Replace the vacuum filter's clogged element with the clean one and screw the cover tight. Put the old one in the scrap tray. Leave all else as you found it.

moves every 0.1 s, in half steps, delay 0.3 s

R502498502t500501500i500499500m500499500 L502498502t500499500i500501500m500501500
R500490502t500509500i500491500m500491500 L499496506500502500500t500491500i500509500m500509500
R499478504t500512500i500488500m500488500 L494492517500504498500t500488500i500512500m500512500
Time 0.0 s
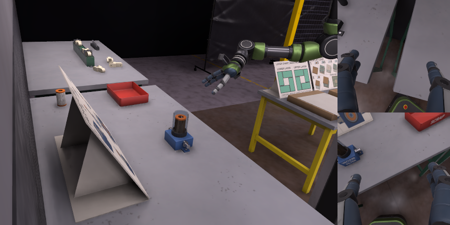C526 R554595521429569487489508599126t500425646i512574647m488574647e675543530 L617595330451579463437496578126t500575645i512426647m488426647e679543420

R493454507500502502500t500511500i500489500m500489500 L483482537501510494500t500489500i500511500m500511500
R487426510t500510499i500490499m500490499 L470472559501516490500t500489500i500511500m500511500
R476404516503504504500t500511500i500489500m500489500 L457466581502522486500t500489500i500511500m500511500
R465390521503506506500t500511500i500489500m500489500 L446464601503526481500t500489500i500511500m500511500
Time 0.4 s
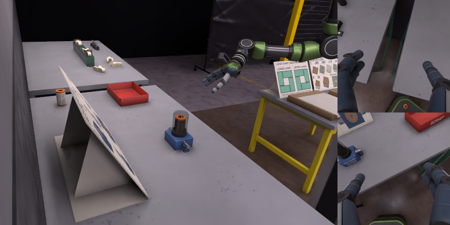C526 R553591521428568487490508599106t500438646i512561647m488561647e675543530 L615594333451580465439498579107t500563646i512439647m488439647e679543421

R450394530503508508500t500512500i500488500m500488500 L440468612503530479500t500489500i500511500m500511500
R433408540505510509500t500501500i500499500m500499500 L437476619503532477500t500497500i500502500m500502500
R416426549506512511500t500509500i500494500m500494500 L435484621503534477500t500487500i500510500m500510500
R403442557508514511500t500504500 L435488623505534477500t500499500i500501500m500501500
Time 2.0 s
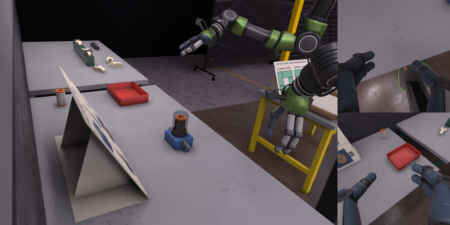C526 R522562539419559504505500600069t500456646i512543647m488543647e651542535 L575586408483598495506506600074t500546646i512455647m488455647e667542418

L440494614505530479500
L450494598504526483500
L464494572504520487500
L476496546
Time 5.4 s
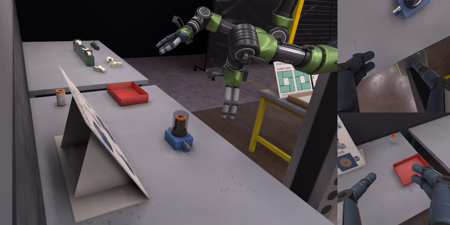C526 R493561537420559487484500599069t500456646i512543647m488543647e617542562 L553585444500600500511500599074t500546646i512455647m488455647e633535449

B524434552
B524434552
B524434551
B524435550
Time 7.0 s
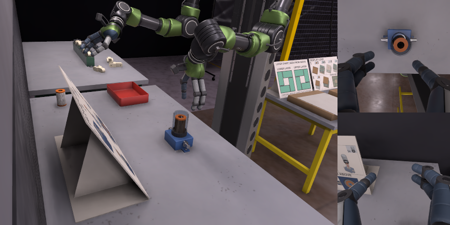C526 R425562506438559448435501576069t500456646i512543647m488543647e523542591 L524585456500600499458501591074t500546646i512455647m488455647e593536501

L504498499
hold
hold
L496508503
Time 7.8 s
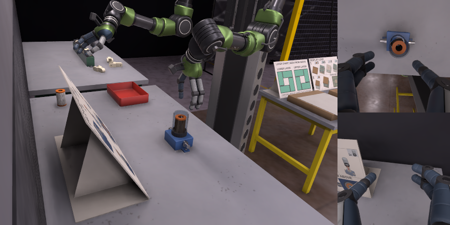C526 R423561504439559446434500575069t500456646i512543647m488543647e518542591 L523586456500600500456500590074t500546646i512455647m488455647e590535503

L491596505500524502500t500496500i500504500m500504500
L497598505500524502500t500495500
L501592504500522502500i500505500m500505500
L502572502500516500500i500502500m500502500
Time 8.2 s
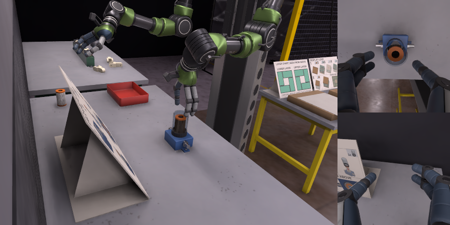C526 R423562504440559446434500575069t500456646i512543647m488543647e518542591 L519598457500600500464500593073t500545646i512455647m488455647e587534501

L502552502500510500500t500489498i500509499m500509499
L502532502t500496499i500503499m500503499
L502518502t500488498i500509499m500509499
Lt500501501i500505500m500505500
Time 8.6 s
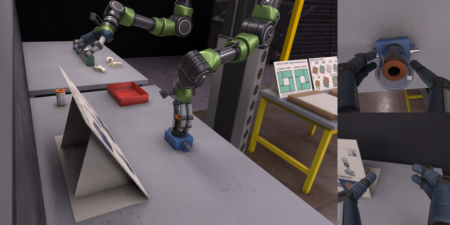C526 R423562504440559446434500575069t500456646i512543647m488543647e518542591 L519611458500600500474500596061t500539645i512461647m488461647e584531498

L502504500
Lt500498500i500501500m500501500
L502502500t500485497i500508499m500508499
Lt500474493i500515497m500516497
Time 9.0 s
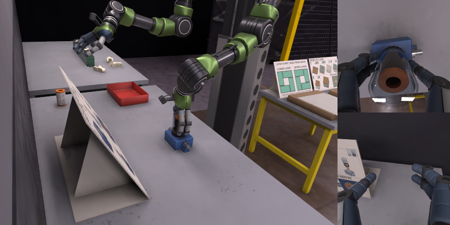C526 R423562504440559446434500575069t500456646i512543647m488543647e518542591 L519613458500600500475500597052t500536645i512467646m488467646e583531497

Lt500470490i500520495m500520495
Lm500520495
Lt500471491i500521495m500522495
L502498500500498502500
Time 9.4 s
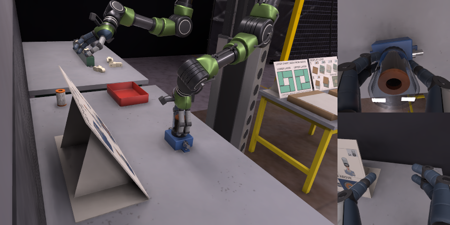C526 R423562504440559446434500575069t500456646i512543647m488543647e518542591 L519614458500600500475500597048t500533645i512468646m488468646e583531497

L502498500500482502500
L502498500500460500500t500472491
L504498499500428500500
L504498499500400500500
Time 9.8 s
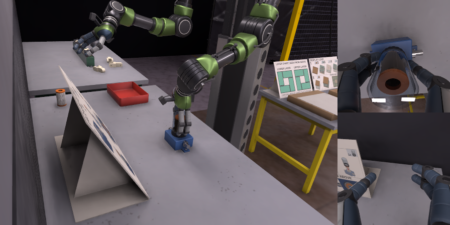C526 R423562504440559446434500575069t500456646i512543647m488543647e518542591 L519614458500600500473500596048t500533644i512469646m488468646e583531498

L504498499500382502500
L504498499500374502500
L504498499500372502500
L504496499500370502500
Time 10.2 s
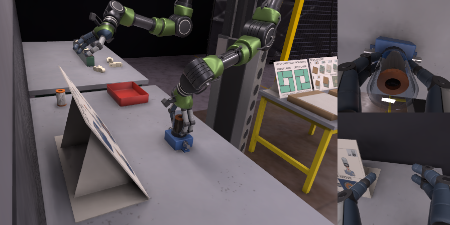C526 R423562504440559446434500575069t500456646i512543647m488543647e518542591 L519614458501600499427501569048t500533644i512469646m488468646e590536503

L502496502500370502500
L502494502499374504500
L502492502499392504500
L502492502499414504500
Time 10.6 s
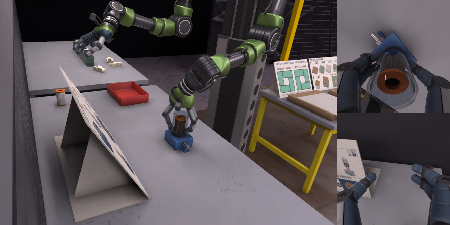C526 R423562504440559446434500575069t500456646i512543647m488543647e518542591 L519614458502600500400502505047t500533644i512469646m488468646e598540512

L500492502498444502500
hold
hold
hold
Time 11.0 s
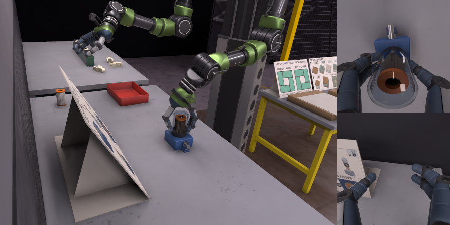C526 R423562503440559446434500575069t500456646i512543647m488543647e518542591 L519613458500600501407501464048t500533644i512469646m488468646e602541517

hold
hold
L502492502498498502500t500478494i500516496m500517496
L502492502498496502500t500493499i500506499m500506499
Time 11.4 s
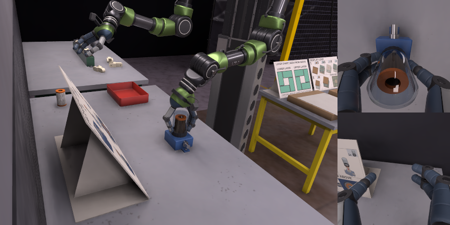C526 R423562503440559446434500575069t500456646i512543647m488543647e518542591 L519613458500600500409501459048t500533644i512468646m488468647e602541518

L502494502500494502500t500501500i500499500m500499500
L502494502500496500500t500502500i500498500m500498500
L500494502500516500500t500503500i500497500m500497500
L502498502500544500500t500503500i500496500m500496500
L502500502500578500500t500505500i500494500m500496500
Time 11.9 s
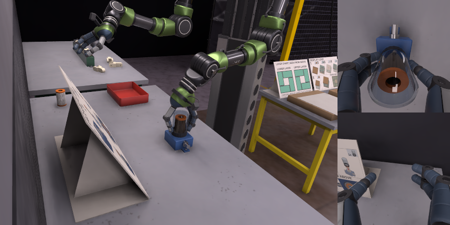C526 R423562504440559446434500575069t500456646i512543647m488543647e518542591 L519613458500600500410500457053t500535645i512466647m488465647e602541518

L502502500500608500500t500503501i500496500
L500500500500628502500
L500500500500638502500
L500498500501642504500
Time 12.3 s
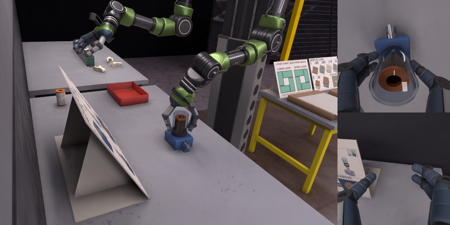C526 R423562504440559446434500575069t500456646i512543647m488543647e518542591 L519613458501600500401501489061t500539645i512461647m488462647e600541515

L498496500502644502500
L500496500502644502500
L500496502502644500500
L500498502502644500500
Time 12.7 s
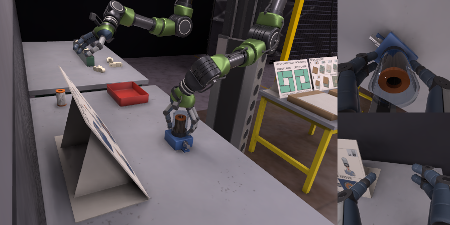C526 R423562504440559446434500575069t500456646i512543647m488543647e518542591 L519613458500600499427501569061t500540646i512461647m488461647e593537507

L501498504502644500500
L503498504502644498500
L503498504502644498500
L503496504502644498500
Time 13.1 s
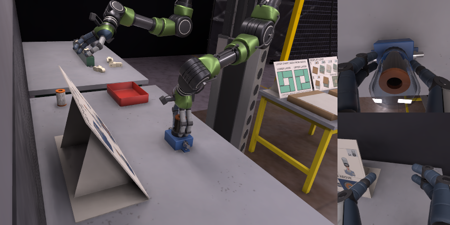C526 R423562504440559446434500575069t500456646i512543647m488543647e518542591 L519613457499600499488501599061t500540646i512461647m488461647e582530497

L503496504501646496500
L505496503499646496500
L505498503500644498500
L505498503500644498500
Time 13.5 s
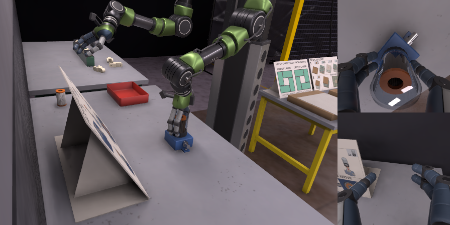C526 R423562504440559446434500575069t500456646i512543647m488543647e518542591 L518613457498600500562501579061t500540646i512461647m488461647e571523493

L504498501498644498500
L504498501498644498500
L504498501498644498500
L505500503498646498500
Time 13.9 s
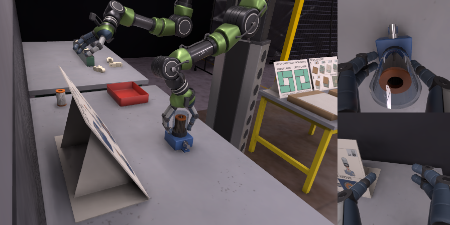C526 R423562504440559446434500575069t500456646i512543647m488543647e518542591 L518614458499600501599501511061t500540646i512461647m488461647e569524499

L504500501498646498500
L504500501496646501500
L504498501496644501500
L504498501496644501500
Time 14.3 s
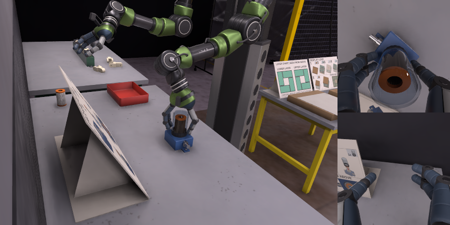C526 R423562504440559446434500575069t500456646i512543647m488543647e518542591 L518614458499600501577501437061t500540646i512461647m488461647e578532508

L504498501498644502500
L504498499498642502500
L502498500498640502500t500497500i500503500m500503500
L502498498497622505500t500495500i500505500m500505500
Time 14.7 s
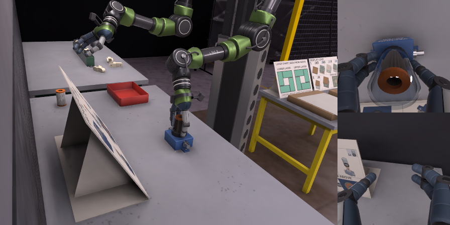C526 R423562504440559446434500575069t500456646i512543647m488543647e518542591 L519614458501600501509501400061t500540646i512461647m488461647e591539515

L499498496497600505500m500505500
L499498496497564507500t500500499i500505500m500505500
Lt500501500i500505500m500505500
L502498502498510502500i500505500m500501500
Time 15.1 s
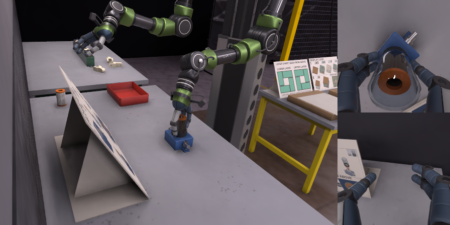C526 R423562504440559446434500575069t500456646i512543647m488543647e518542591 L519614458501600501443501418055t500537646i512465647m488465647e600541518

L502498500500498502500t500496500i500503500m500503500
L502498500500480500500t500484497i500511498m500511498
L500498500500458500500t500474492i500518495m500519495
L500500500500424500500t500472491i500522494m500522494
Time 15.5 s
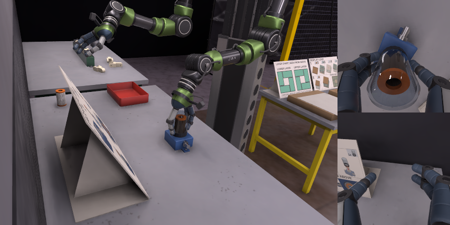C526 R423562504440559446434500575069t500456646i512543647m488543647e518542591 L519614458500600500433500426052t500536646i512467647m488467647e601541519

L502498502500394500500t500472491i500524493m500524493
L502498502500374500500
L500498502498362500500
L500498502498358500500
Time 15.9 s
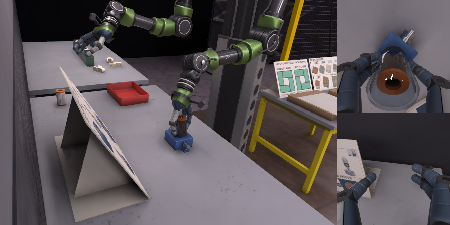C526 R423562503440559446434500575069t500456646i512543647m488543647e518542591 L519614458500600501460501408048t500533645i512468647m488468647e598541518

L500498502498356498500
L500498500498356498500
L500498500500356498500
L500498500500356498500
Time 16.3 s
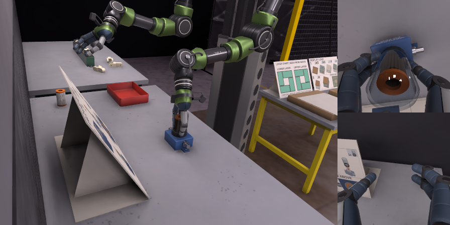C526 R423562504440559446434500575069t500456646i512543647m488543647e518542591 L519614458499600501543501410047t500533645i512469646m488469646e588537514

L500496500502356498500
L500496500502356498500
L500496500502356498500
L500496500502356500500
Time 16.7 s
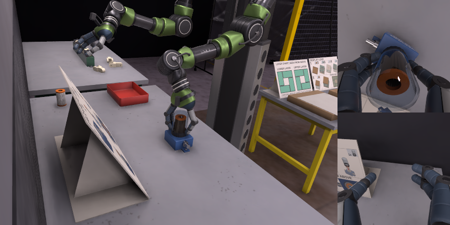C526 R423562504439559446434500575069t500456646i512543647m488543647e518542591 L519614458499600500591501458047t500533645i512469646m488469646e575530506

L500496500502356500500
L502496500502356500500
L502496500502356500500
L502496500502356502500
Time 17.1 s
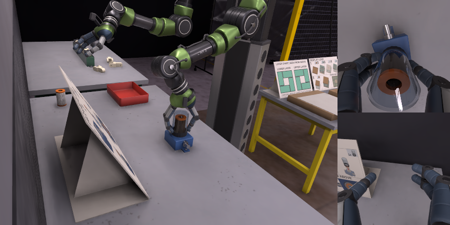C526 R423562504440559446434500575069t500456646i512543647m488543647e518542591 L519614458499600499594501534047t500534645i512469646m488469646e568523497

L502498500502356502500
L500498500502356502500
L500498500502356502500
L500498500503356504500
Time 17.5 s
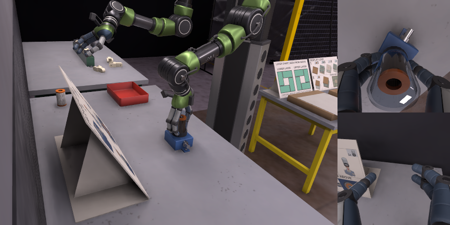C526 R423562504440559446434500575069t500456646i512543647m488543647e518542591 L519614458500600499543501590047t500534645i512469646m488469646e573524493

L502498500501356504500
L502498500501356504500
L502498500500356502500
L500496500500356502500
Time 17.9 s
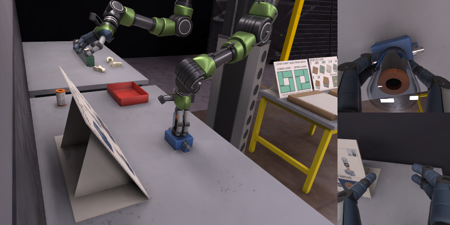C526 R423562504440559446434500575069t500456646i512543647m488543647e518542591 L519614458501600499467501594047t500534645i512469646m488469646e584532498

L500496500501356504500
L502494500499356504500
L502494500499358504500
L500492500499374504500
